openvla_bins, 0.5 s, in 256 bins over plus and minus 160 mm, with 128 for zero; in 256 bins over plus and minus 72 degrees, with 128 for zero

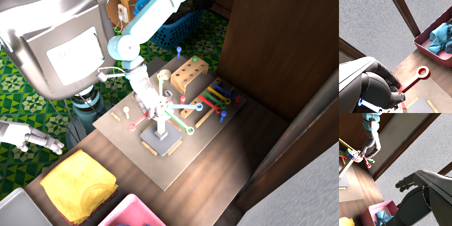R -338 90 688, 32 53 78, 94 -8 -33, 96, tips 15 -12 123, 21 106 124, 4 106 125. L -71 0 830, -7 53 85, -73 -61 32, 5, tips 15 -37 124, 21 -57 126, 4 -57 125. Base. Camera 991, 2 -53 -85

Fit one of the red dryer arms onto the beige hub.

128 128 128 128 128 128 255 128 128 128 128 128 128 128 128 128 128 129 131 127 130 127 0 128 128 128 128 128 128 128 128 128 128 128 128
